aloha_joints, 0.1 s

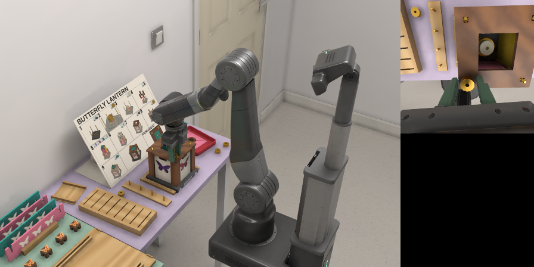R joints -1 19 106 0 55 -2, 421 -60 161, 0 0 -100, 5 -100 0, 34. Torso joints 489. Base. Camera -444 1200 1378, 42 -69 -59, -85 -52 1
[-0.013, 0.332, 1.848, 0.001, 0.960, -0.040, 0.31, 0.489, 0.000, 0.000, 0.000]

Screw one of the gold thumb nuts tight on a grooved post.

[-0.012, 0.332, 1.845, 0.002, 0.964, -0.549, 0.31, 0.489, 0.000, 0.000, 0.000]
